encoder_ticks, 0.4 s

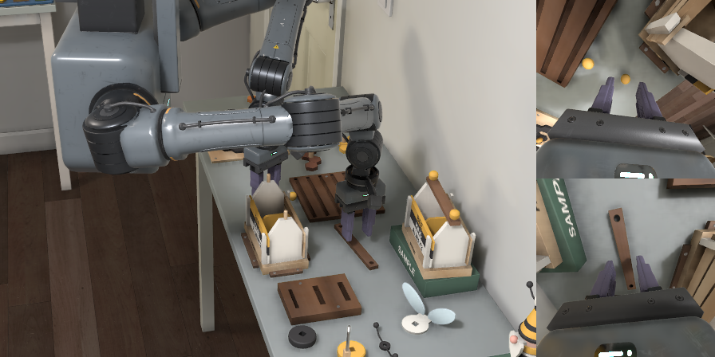R joints 101 8 -117 87 -66 13 55, 496 -30 45, 0 0 -100, -91 -41 0, 38. L joints 104 26 -116 136 -67 -5 -30, 296 117 50, 0 0 -100, -71 -71 0, 40. Torso joints 523. Base. Camera 309 -1598 1165, 0 85 -53, 100 2 2
3201,2143,719,3038,1302,2191,2671,38,3233,2349,724,3591,1285,1991,1708,40,523,0,0,2048

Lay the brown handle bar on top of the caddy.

3172,2135,707,3020,1318,2171,2664,38,3234,2349,725,3591,1285,1992,1708,40,523,0,0,2048
